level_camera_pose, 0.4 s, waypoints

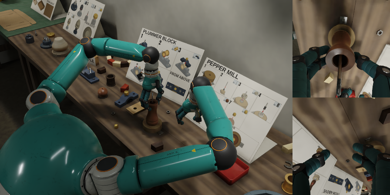R 174 812 989, -8 93 35, -98 0 -21, 44, tips 0 -31 146, 12 30 147, -12 30 147. L 24 799 1076, 4 100 -7, 74 2 68, 41, tips 0 29 145, 12 -30 147, -12 -28 147. Base. Camera 930, 0 58 82, 100 1 0
R544703497492593535402500479044t500500500i500500500m500500500 L506700519504600493574502568041t500500500i500500500m500500500 B500500500

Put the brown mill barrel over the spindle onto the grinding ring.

L506699519504600493574502568045t500503500i500498500m500498500
